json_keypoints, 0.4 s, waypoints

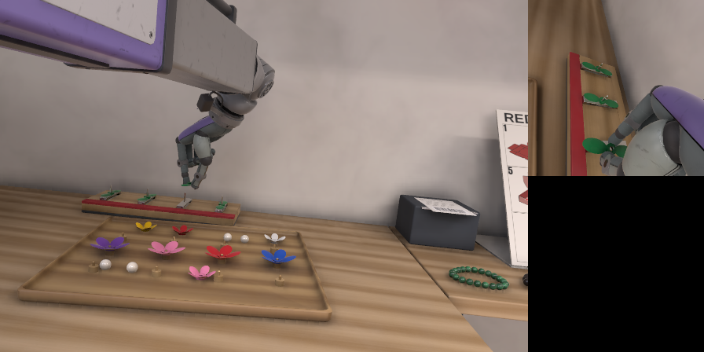R 813 64 77, -1 0 -100, 45 89 -1, 0, tips 15 38 121, 16 61 122, 7 32 73, -8 29 66, -17 31 59. Base. Camera 77 -215 225, 97 18 -16, 20 -98 9
{"arm": {"points": [814.2, 64.0, 197.5, 808.9, 54.8, 77.5, 817.9, 72.7, 77.4], "thumb": [15.5, 37.6, 121.2], "index": [15.9, 61.1, 121.8], "middle": [6.9, 32.5, 73.3], "ring": [-7.6, 28.6, 66.2], "little": [-16.9, 31.1, 58.8]}, "base": [0.0, 0.0, 0.000]}

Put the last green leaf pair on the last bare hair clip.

{"arm": {"points": [837.8, 82.4, 186.7, 834.9, 72.6, 66.7, 840.1, 91.9, 66.7], "thumb": [16.0, 41.9, 118.8], "index": [17.1, 56.8, 120.9], "middle": [6.8, 32.3, 73.4], "ring": [-7.8, 28.6, 64.5], "little": [-16.4, 31.0, 60.2]}, "base": [-0.1, 0.0, 0.000]}
